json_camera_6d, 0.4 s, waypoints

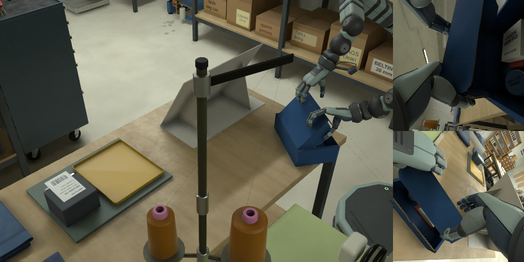R 411 -118 1476, 7 78 62, -94 27 -23, 69, tips 13 -1 105, 17 82 106, 3 80 105, -10 81 102. L 405 -4 1386, -58 76 28, 77 63 -11, 57, tips 12 -3 105, 17 -75 106, 3 -72 105, -10 -69 102. Base. Camera 1808, -1 -79 -61
{"right": {"position": [0.411, -0.118, 1.476], "rotation": [0.346, 0.568, -0.747, -0.935, 0.271, -0.228], "gripper": 0.069, "thumb": [0.013, -0.001, 0.105], "index": [0.017, 0.082, 0.106], "middle": [0.003, 0.080, 0.105], "ring": [-0.010, 0.081, 0.102]}, "left": {"position": [0.405, -0.004, 1.386], "rotation": [0.259, -0.153, 0.954, 0.769, 0.630, -0.107], "gripper": 0.057, "thumb": [0.012, -0.003, 0.105], "index": [0.017, -0.075, 0.106], "middle": [0.003, -0.072, 0.105], "ring": [-0.010, -0.069, 0.102]}, "base": [0.000, 0.000, 0.000]}

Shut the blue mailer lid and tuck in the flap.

{"right": {"position": [0.411, -0.114, 1.480], "rotation": [0.356, 0.554, -0.753, -0.935, 0.212, -0.286], "gripper": 0.063, "thumb": [0.013, 0.003, 0.105], "index": [0.017, 0.078, 0.105], "middle": [0.003, 0.076, 0.105], "ring": [-0.010, 0.077, 0.102]}, "left": {"position": [0.405, -0.004, 1.387], "rotation": [0.257, -0.150, 0.955, 0.769, 0.630, -0.108], "gripper": 0.057, "thumb": [0.013, -0.004, 0.105], "index": [0.017, -0.074, 0.106], "middle": [0.003, -0.071, 0.105], "ring": [-0.011, -0.069, 0.102]}, "base": [0.000, 0.000, 0.000]}
